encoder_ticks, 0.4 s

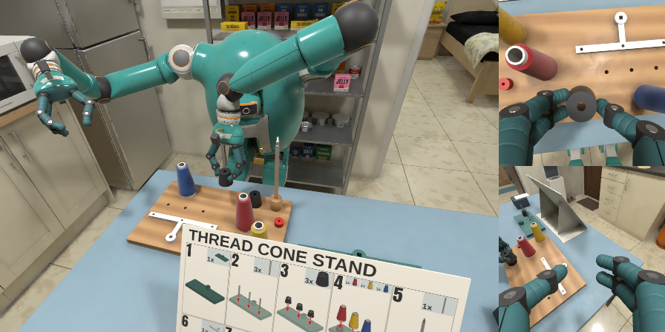R joints 56 70 3 100 102 -77 69, 556 -264 1127, 48 70 -53, 82 -57 0, 34, tips 0 -26 146, 12 25 147, -12 25 147. L joints 135 51 -106 125 -93 61 5, 424 49 942, 29 -4 -95, -12 -99 1, 29, tips 0 24 145, 12 -22 147, -12 -22 147. Torso joints 434. Base. Camera 962 313 1409, -75 -27 -60, -30 95 -4
2686,2841,2087,3184,3214,1176,2832,34,0,-26,146,12,25,147,-12,25,147,3578,2630,846,3473,990,2741,2108,29,0,24,145,12,-22,147,-12,-22,147,434,0,0,2048

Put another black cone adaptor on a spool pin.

2688,2842,2087,3185,3214,1176,2833,34,0,-26,146,12,25,147,-12,25,147,3614,2772,835,3414,1090,2804,2012,14,0,17,143,12,-16,145,-12,-16,145,433,0,0,2048
